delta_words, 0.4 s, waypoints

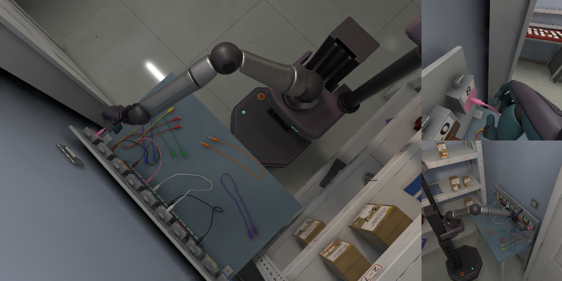R -400 1271 248, -33 85 -41, -69 9 72, 9, tips 17 30 106, 18 64 108, 7 43 70, -10 41 61, -22 40 55. Base. Camera 1497, 0 99 15, 100 0 0

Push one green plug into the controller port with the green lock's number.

R right 100 down 2 near 15 tipnear 6 ccw 3 tipleft 8 open 1t500500500i500500500m499500503r500499505l500499504 B500500501
